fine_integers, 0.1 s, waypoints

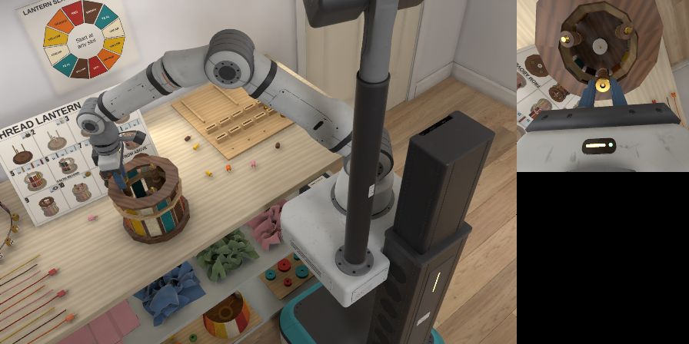R 458 503 177, 0 1 -100, -90 44 0, 26. Base. Camera -519 619 1092, 61 -33 -72, -56 -83 -9
45763,50281,17739,-16638,26612,70,2643,0,0,0

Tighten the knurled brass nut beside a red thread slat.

45774,50275,17807,-16589,26646,71,1955,1,1,-7
